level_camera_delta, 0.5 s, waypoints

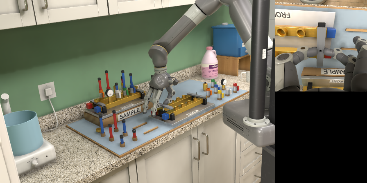R 81 533 1362, 0 100 0, -76 0 -65, 12, tips 0 -20 158, 30 95 176, 0 15 160, -30 96 175. Camera 1502, -3 31 95, 100 9 0

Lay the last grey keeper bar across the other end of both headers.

R499521500500500501488t500519489i500500500m500470478r500500500
